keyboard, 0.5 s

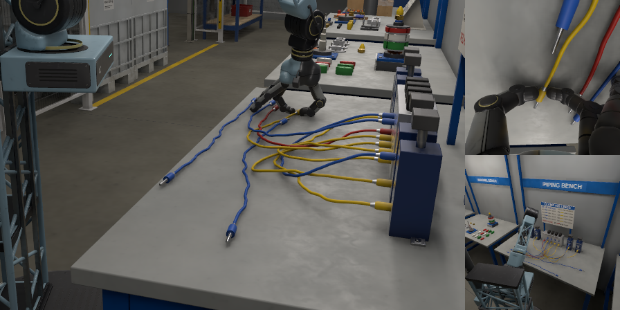R 207 449 1666, 2 98 20, -96 -4 28, 12, tips 0 -18 157, 30 124 157, 0 17 160, -30 125 157. Base. Camera 1293, 1 33 94, 100 -4 0

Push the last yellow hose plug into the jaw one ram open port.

> r8 w1 x12 thumb 0 8 -5 index 0 -10 8 middle 0 -14 -8 ring 0 -13 10
